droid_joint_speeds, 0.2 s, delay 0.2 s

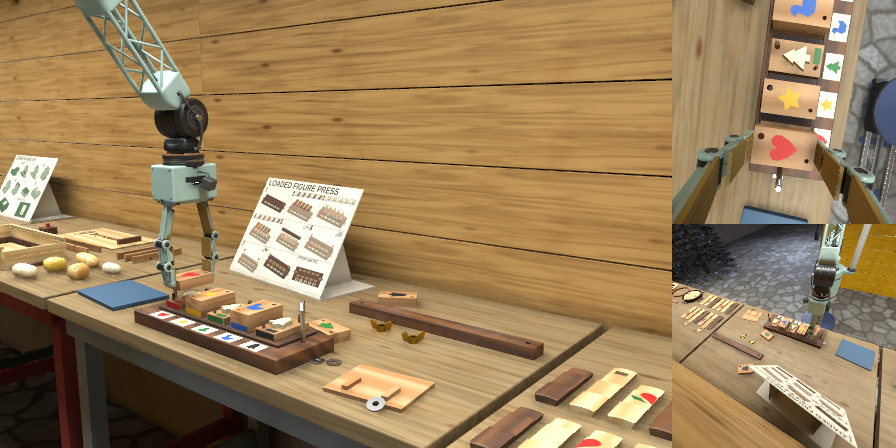R joints -10 42 98 0 40 99, 822 137 952, 0 0 -100, -100 -2 0, 91. Torso joints 145. Base. Camera -4 -1063 1306, 73 66 -17, 67 -74 -1

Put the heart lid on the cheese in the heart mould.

[0.00, 0.02, 0.01, 0.00, -0.03, 0.00, 0.53, 0.000, 0.000, 0.000, 0.00]
